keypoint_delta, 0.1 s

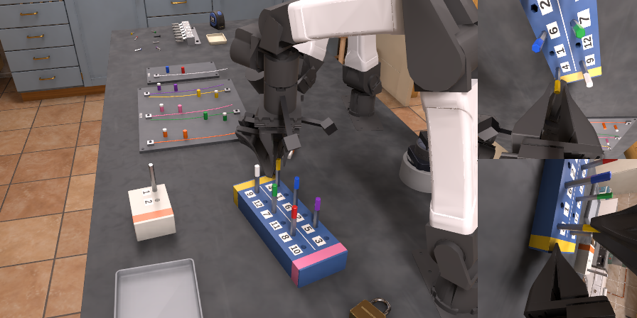R 51 507 707, -36 53 -77, -23 -85 -48, 0. L 62 455 673, 1 99 15, -100 0 8, 19. Camera 555, -1 56 83, 100 2 0

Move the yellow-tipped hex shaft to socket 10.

R500500500500500501500500501 L500505499
